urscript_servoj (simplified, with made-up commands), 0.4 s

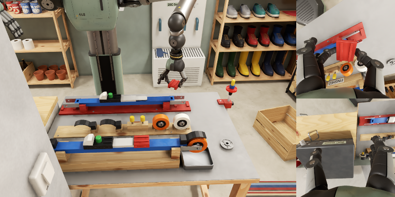R joints -24 146 35 99 -77 47 44, 503 -317 450, 0 0 -100, 0 100 0, 126, tips 0 -75 145, 23 74 147, 0 74 147, -23 74 147. L joints 117 66 -132 104 -71 6 3, 470 436 150, -1 0 -100, 52 86 0, 41, tips 0 31 144, 23 -78 145, 0 -28 146, -23 -78 145. Torso joints 832. Base. Camera 1441 266 768, -81 3 -59, 4 100 -2
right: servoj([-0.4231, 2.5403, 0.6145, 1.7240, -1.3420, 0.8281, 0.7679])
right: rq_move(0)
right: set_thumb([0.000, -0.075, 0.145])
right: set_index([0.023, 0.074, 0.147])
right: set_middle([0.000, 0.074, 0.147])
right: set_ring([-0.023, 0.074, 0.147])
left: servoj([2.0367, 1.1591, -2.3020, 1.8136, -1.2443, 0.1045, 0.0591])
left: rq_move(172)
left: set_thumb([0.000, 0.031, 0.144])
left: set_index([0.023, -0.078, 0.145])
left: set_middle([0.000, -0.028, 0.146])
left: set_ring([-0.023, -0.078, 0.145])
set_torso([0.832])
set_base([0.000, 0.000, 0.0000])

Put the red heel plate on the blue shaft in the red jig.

right: servoj([-0.4239, 2.5378, 0.6150, 1.7268, -1.3403, 0.8255, 0.7703])
left: servoj([1.9476, 1.0603, -2.2395, 1.8900, -1.1998, 0.0678, -0.3803])
left: rq_move(202)
left: set_thumb([0.000, 0.005, 0.135])
left: set_middle([0.000, 0.010, 0.130])
set_torso([0.833])
set_base([0.000, 0.000, -0.0002])
